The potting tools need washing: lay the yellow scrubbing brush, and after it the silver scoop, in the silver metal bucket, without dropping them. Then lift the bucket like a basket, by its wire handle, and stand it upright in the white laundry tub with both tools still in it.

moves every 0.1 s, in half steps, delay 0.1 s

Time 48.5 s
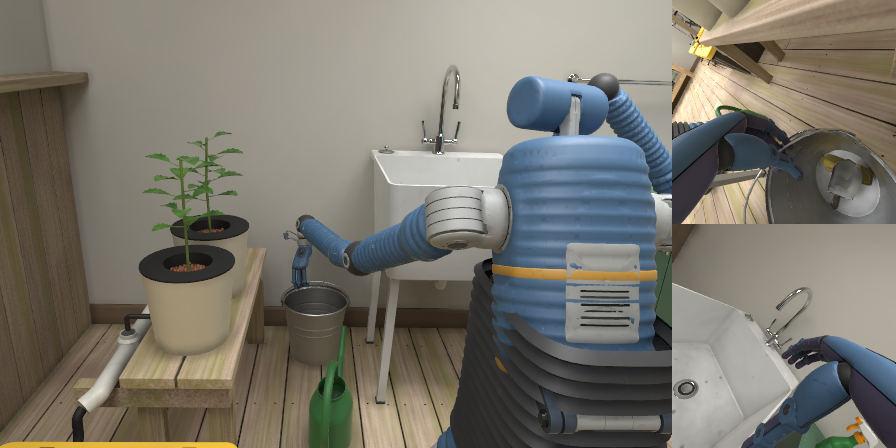C519 R670554663479592534454460579116t515473639i523611642m506611642r489612637e776603612 L473720712513597519523478595018t515470644i523426642m506448642r489448638e524650613

L518484509501480498500t500497499m500506500r500505500
L520484510501478498500t500497499
L520486510501478496500t500495500
L519486512501480496500t500496500i499503500m500502499r500493499
L521488513501480496500t501482498i499511498m500505497
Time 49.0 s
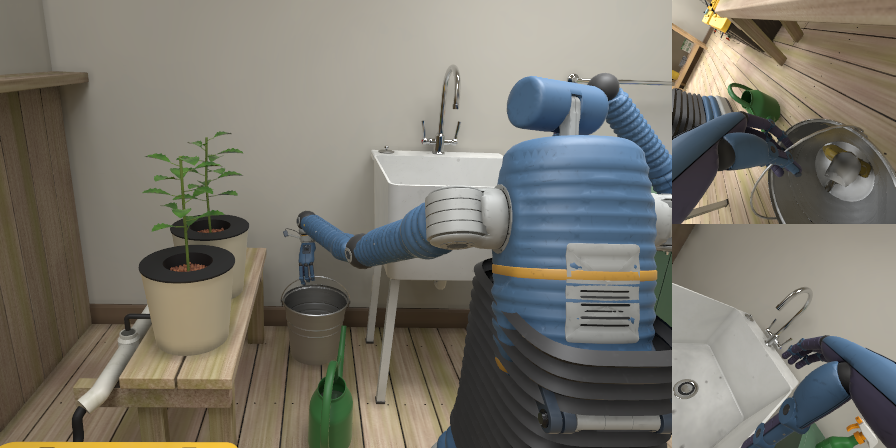C519 R670554663479592534454460579116t515473639i523611642m506611642r489612637e776603612 L477717715511597523503477597009t515465644i523426642m506454643r489454638e526645617

L520488515501478496500t502467493i498519495m499510494
L522490515501478498500t503461490i498519494m499511494r501500500
L522490515501480498500t501474493i499510497m499509495r500504500
L520490515501482496500t502467487i499516495m499514494r500506497
L517490511501482496500t503466486i498517494r500507497
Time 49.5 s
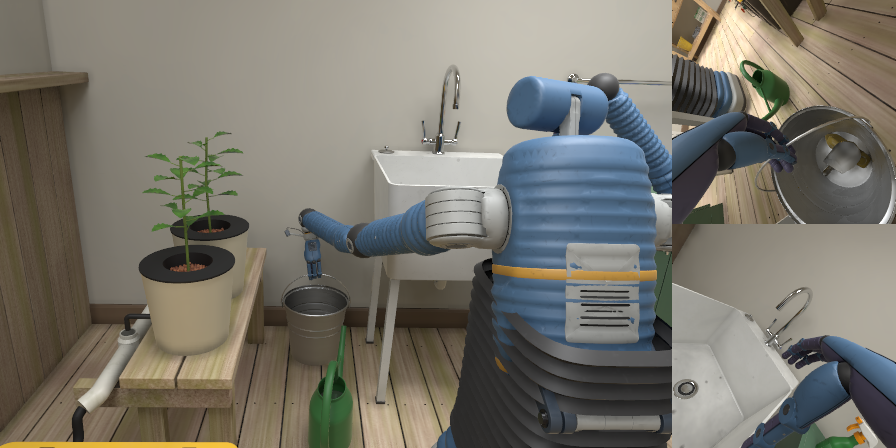C519 R670554663479592534454460579116t515473639i523611642m506611642r489612637e776603612 L483716721509596526483476596000t517448642i522439640m506456641r489447638e526638621

L511490504t502466486i498518494
Lt500463485i497518493r500504498
Lr500504498
hold
L503490493
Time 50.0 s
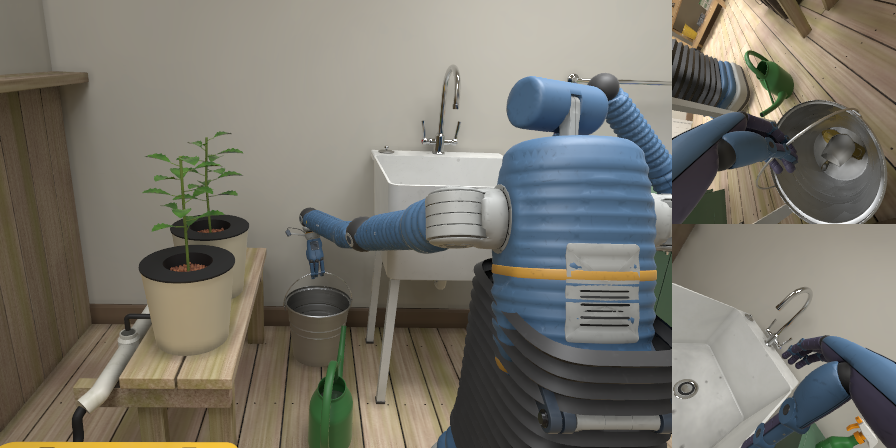C519 R670554663479592534454460579116t515473639i523611642m506611642r489612637e776603612 L484716723508596527478476594000t519448642i523440640m508458642r489450637e526633623

L503484493
L501478492
L500472494m497513493
L500466494
L502466494501504498500
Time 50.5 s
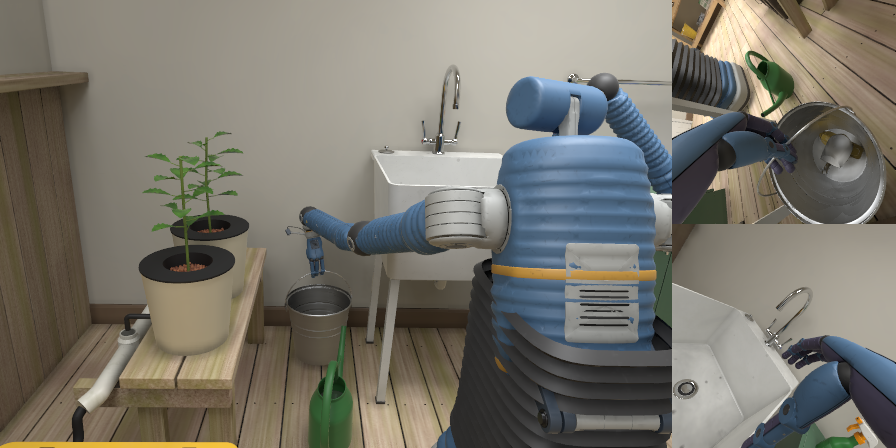C519 R670554663480592534454460579116t515473639i523611642m506611642r489612637e776603612 L484714722508596527478475594000t518447641i523440640m507458642r489450637e527636622

L500464494501508498500r501504499
L500468494501512498500
L500476496503514499500
L500482496503518499500t503466486m499513493r500504498
L499482497503520499500r500505498
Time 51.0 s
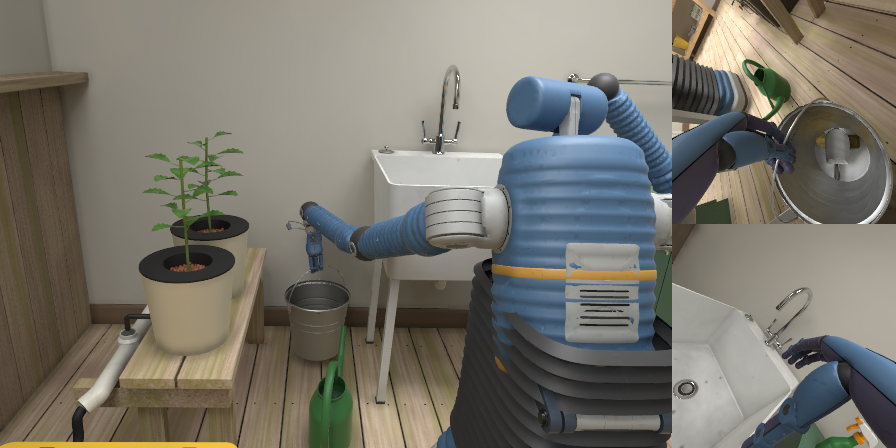C519 R670554663480592534454460579116t515473639i523611642m506611642r489612637e776603612 L484709722511595529487473595000t517446641i523439640m506459641r490451637e529640621

L499480497503524497500m499512494
L499480497503528497500m499511494r500506497
L499480497503530497500r500507496
L499484497505534498500
L498486499505536498500
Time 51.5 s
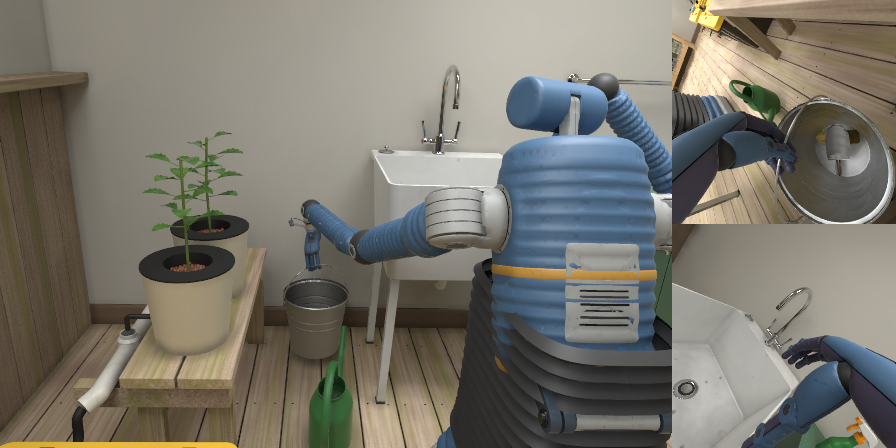C519 R670554663480592534454460579116t515473639i523611642m506611642r489612637e776603612 L484707723520594528511469595000t519447641i523439640m508459641r490451638e529643620

L498486499505536498500r500506497
L496484499508536497500t501465486i497519493
L496488499508536497500
L496488500505538498500
L497486501504538500500
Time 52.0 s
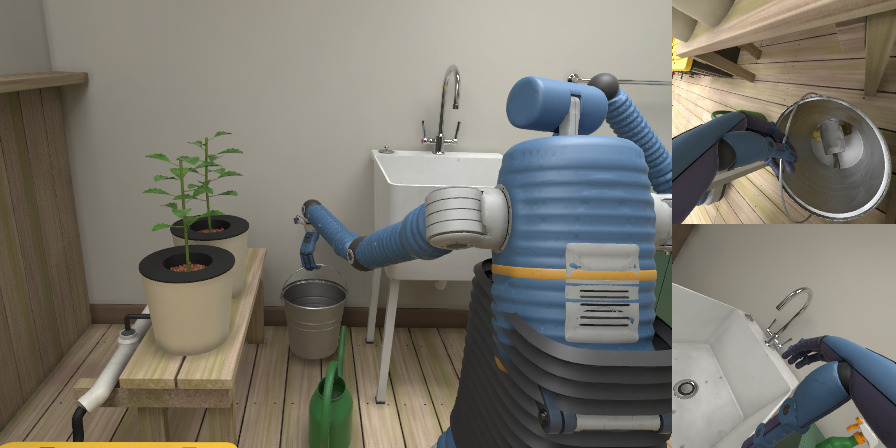C519 R670554663480592534454460579116t515473639i523611642m506611642r489612637e776603612 L484706723532591525541463583000t519447641i523439641m508459642r489453637e528647616

L498486499507538499500i497520492
L497488501507536499500m497512493
L497488501507536499500r500503499
L499486502507538499500e485498494
L497486501507538499500e483498493
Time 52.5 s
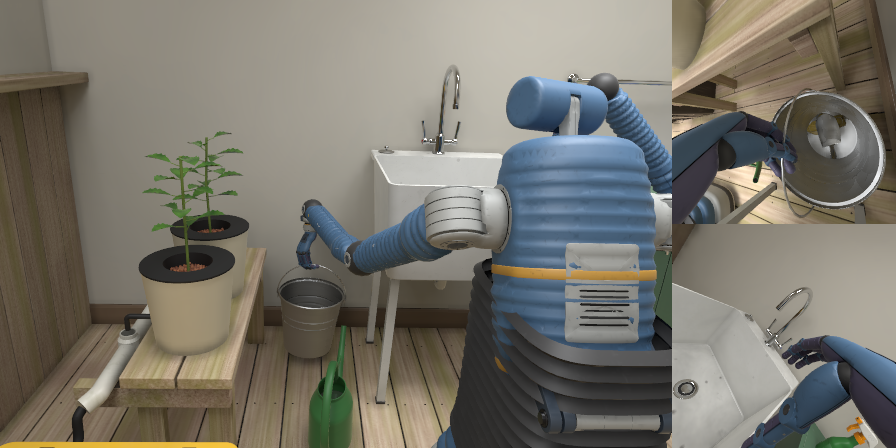C519 R670554663480592534454460579116t515473639i523611642m506611642r489612637e776603612 L484706724541589518566457561000t519447641i523439641m508459642r489454637e525650614

L496486500507536499500r501503499e486498497
L499488502506536500500e491500496
L499488504506536500500
L497486503507538499500
L497486501507538499500
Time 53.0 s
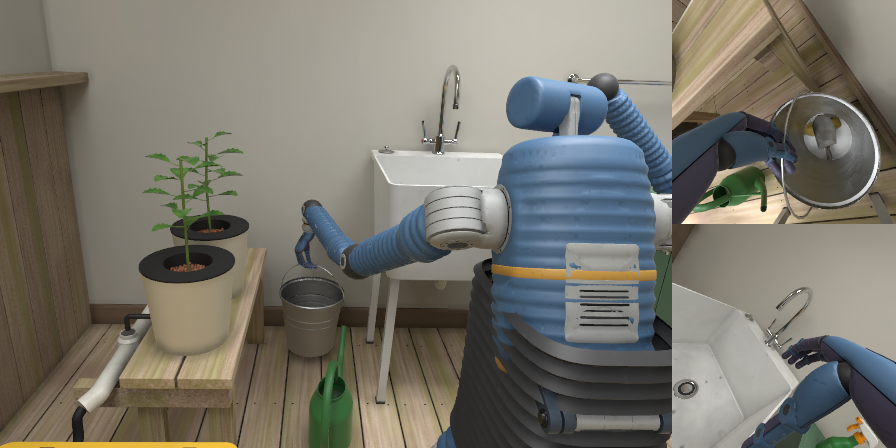C519 R670554663480592534454460579116t515473639i523611642m506611642r489612637e776603612 L484706724548588507582453532000t519447642i523439641m508459642r490454637e522652611

L499486502506536500500
L499486502508534501500
L499486502507530499500
L499488502507528499500
L499486502506524500500
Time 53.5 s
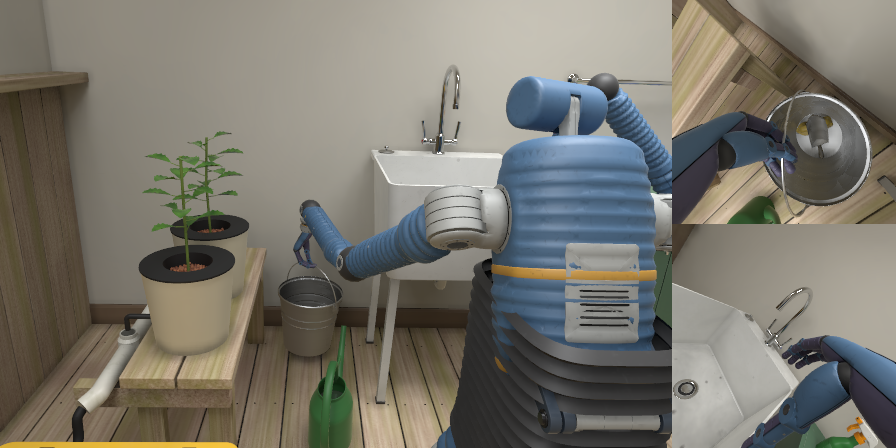C519 R670554663480592534454460579116t515473639i523611642m506611642r489612637e776603612 L484705725550586496586450501000t519447642i523439641m508459642r490454637e519653609

L499486502506520502500
L499486502504518501500
L500488500504514501500
L498488499504510501500t502465486
L498488499504508501500
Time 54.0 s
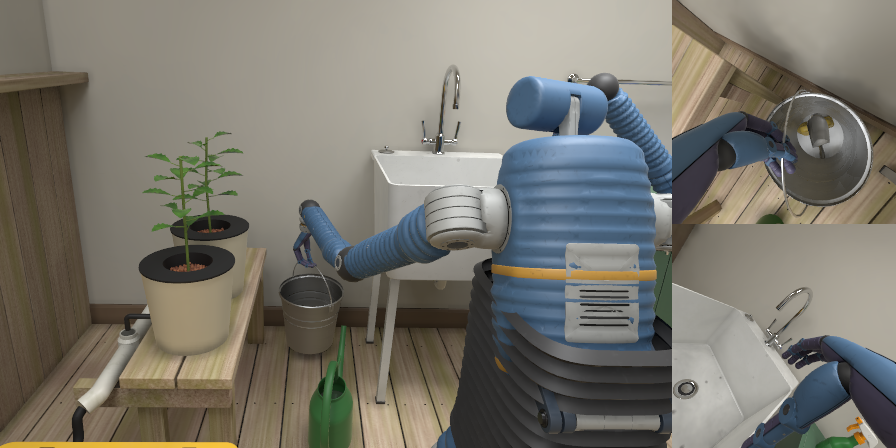C519 R670554663480592534454460579116t515473639i523611642m506611642r489612637e776603612 L484705725549586490585450485000t519447642i523439641m508459642r490454637e518653608

L500486500504506501500t501465485m497513492
hold
hold
Lm498511493
hold
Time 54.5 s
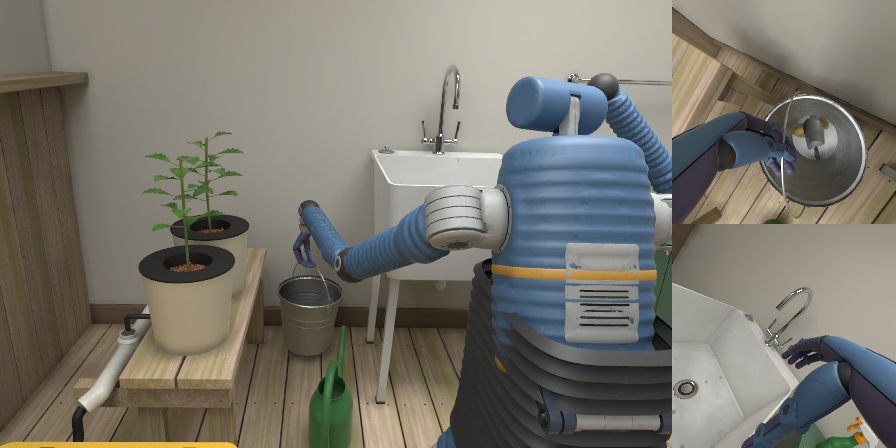C519 R670554663480592534454460579116t515473639i523611642m506611642r489612637e776603612 L484705725549586490584450481000t518446641i522438641m506460641r490454637e518654608

hold
Lt501465486m497512493r500502499
hold
L501486498
hold
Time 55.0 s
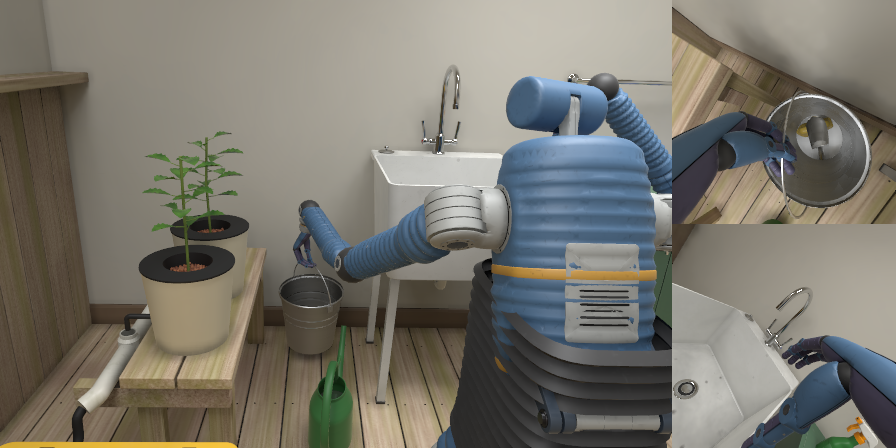C519 R670554663480592534454460579116t515473639i523611642m506611642r489612637e776603612 L484705725549586490584450481000t518446641i523438641m506460641r490454637e518654608

hold
hold
L500468496501504503500
L500448494502506505500
L501436492502506505500
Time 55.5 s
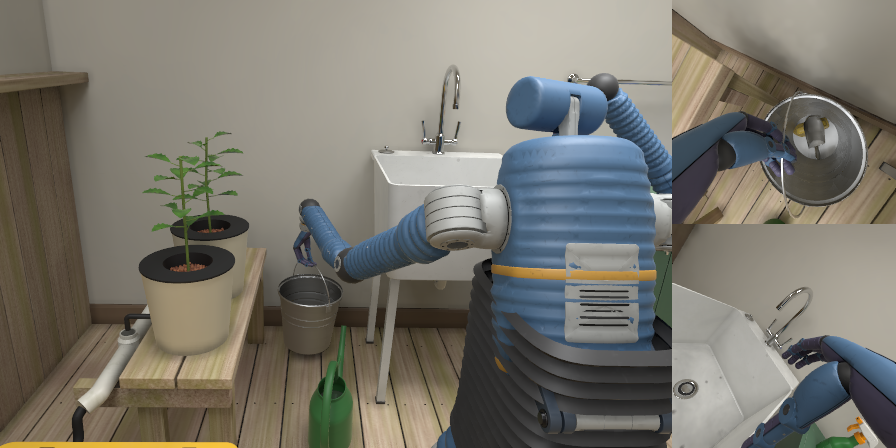C519 R670554663480592534454460579116t515473639i523611642m506611642r489612637e776603612 L484703725549587489584450480000t518446641i522438641m506460641r490454637e518654607

L502436490503506503500
L499428491503506503500i498522491m499511494
L498420488502508505500
L499408487502510505500
L500400485502510505500t504467486m501508495
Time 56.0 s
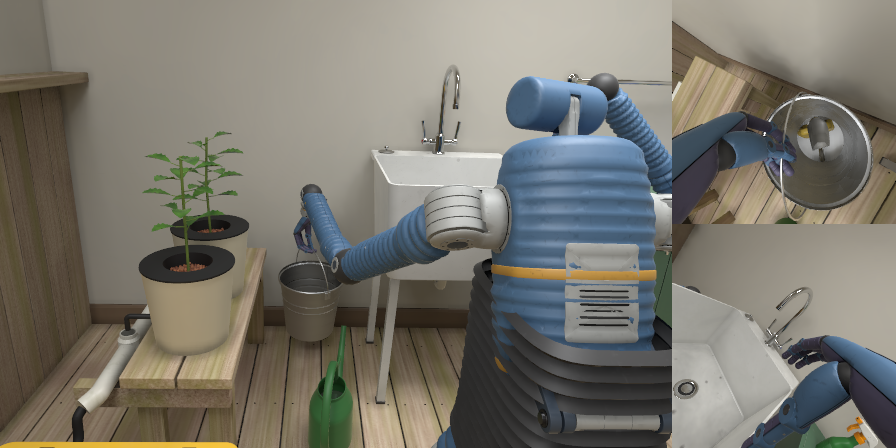C519 R670554663480592534454460579116t515473639i523611642m506611642r489612637e776603612 L484686722545588487584453474000t518445641i523438641m504462641r489452637e515654606

L500390485504512506500m501506496r500506497
L502384484503512508500
L502380484503512508500m498510494r500504498
L502380484504514506500m499508495e478468511
L500380483504514506500e478464511
